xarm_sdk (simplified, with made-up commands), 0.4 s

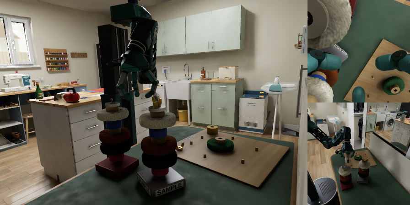R 275 -486 245, 3 5 -100, 45 89 6, 51, tips 0 -34 140, 29 17 140, -29 17 140. Base. Camera 585 -1089 352, -38 91 -18, 93 38 -5
arm.set_servo_cartesian([275.3, -486.0, 245.4, 176.7, 0.3, 153.4])
arm.set_gripper_position(294)
arm.move_thumb(0.0, -34.4, 140.0)
arm.move_index(28.9, 16.7, 140.1)
arm.move_middle(-29.2, 16.9, 139.9)
base.move(0.0, 0.0, 0.0)

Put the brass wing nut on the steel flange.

arm.set_servo_cartesian([326.3, -427.4, 180.7, 177.8, -0.4, 166.7])
arm.set_gripper_position(303)
arm.move_thumb(0.0, -34.4, 139.0)
arm.move_index(29.7, 17.4, 140.5)
arm.move_middle(-30.4, 17.3, 140.1)
